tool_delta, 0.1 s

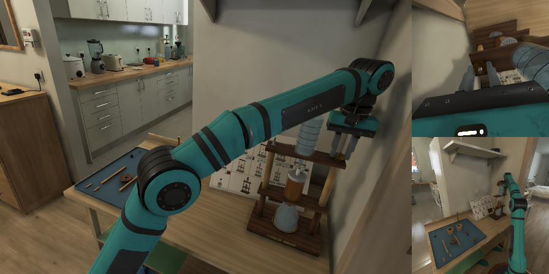R 410 315 562, 0 100 0, -91 0 41, 27. Base. Camera 676, 2 44 90, 100 -4 0

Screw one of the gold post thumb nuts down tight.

R500501500500500503490 B500500500
